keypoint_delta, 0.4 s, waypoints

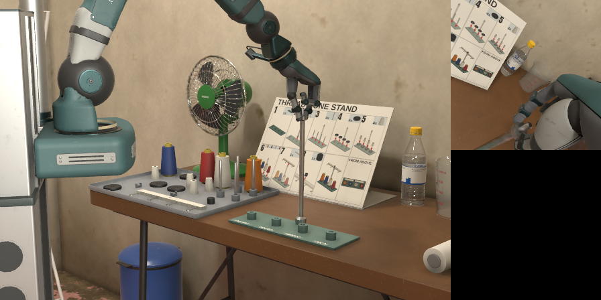R 184 211 1558, 0 100 0, 93 0 37, 3, tips 6 34 125, 24 59 125, 7 44 70. Base. Camera 1233, 0 19 98, 100 0 0

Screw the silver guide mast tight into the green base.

R500501500504499502495499499t513516494i494486494m500500500 B500500500
